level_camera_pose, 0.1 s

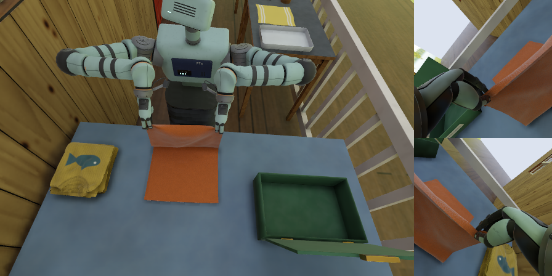R -188 663 473, 0 100 0, -4 0 -100, 2, tips 15 36 103, 19 50 106, 4 50 105. L 78 662 462, 0 100 0, 4 0 100, 1, tips 12 -35 102, 17 -49 104, 3 -49 104. Base. Camera 1697, 4 85 53, 100 -5 0
R453666368500600500496500400002t500500500i500500500m500500500 L520666365500600500504500600001t500500500i500500500m500500500 B500500500

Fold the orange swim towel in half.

R453666368500600500496500400000t501516493i498485494m500495498 L520666365500600500504500600000t502485493i500512495m500505498
